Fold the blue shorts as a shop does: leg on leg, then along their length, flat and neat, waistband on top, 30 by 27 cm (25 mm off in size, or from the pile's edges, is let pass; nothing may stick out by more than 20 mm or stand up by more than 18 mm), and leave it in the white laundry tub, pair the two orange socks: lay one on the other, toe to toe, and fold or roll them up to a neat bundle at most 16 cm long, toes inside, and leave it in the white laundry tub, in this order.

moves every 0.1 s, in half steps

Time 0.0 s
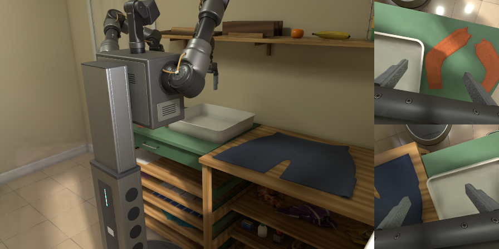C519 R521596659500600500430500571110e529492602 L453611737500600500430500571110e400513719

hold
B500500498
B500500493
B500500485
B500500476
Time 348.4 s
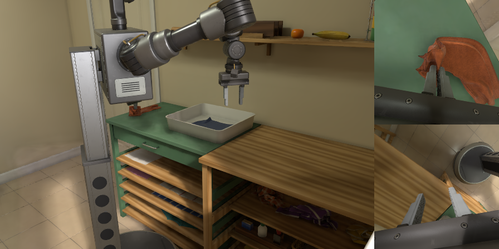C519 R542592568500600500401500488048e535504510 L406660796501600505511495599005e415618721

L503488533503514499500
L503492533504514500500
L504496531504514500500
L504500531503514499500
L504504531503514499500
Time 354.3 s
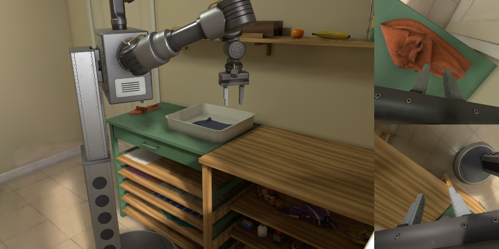C519 R542592568500600500401500488048e535504510 L416656825510597522542476587028e405601740

L501468503500500500503
L502482501
hold
hold
hold
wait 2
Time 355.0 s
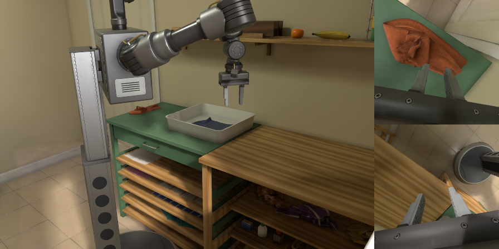C519 R542592568500600500401500488048e535504510 L416651826511597522542476587031e406600741

L504500505501504503509
L511502509503508507500
L517504515504510509500
L518506516505512510500
L519504519507512511500
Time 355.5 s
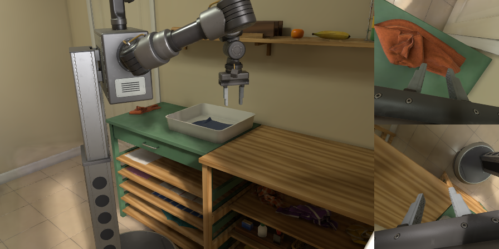C519 R542592568500600500401500488048e535504510 L420652829506597524550477583040e406598742

L521508520507514511500
L521506520507514511500
L519506519505514510500
L517504515505512508500
L513504513505508508500
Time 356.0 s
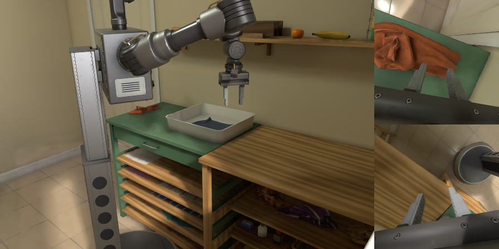C519 R542592568500600500401500488048e535504510 L424653833500596528561478576040e407594745

hold
L503500502502502501500
hold
hold
hold
R500502500 L500498500
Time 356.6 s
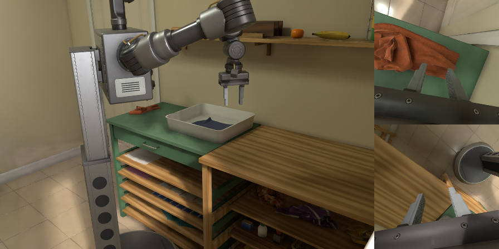C519 R542592568500600500401500488048e535504510 L425654834499596529562478575040e407594745

R500506500e500506500 Le502506501
R500512500e500512500
R500516500e500516500 Le502518501
R500518500e500520500 L500498500e502520501
R500524500e500524500 Le502524501
